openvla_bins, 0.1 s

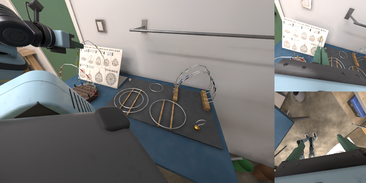R 411 290 -49, -1 77 64, 58 53 -62, 110. L -264 -210 420, 27 -24 93, 96 18 -23, 2. Base. Head 54 40. Camera 466, 0 -77 -64

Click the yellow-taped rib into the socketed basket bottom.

128 128 128 128 128 128 255 111 125 124 128 121 122 0 128 128 128 128 128
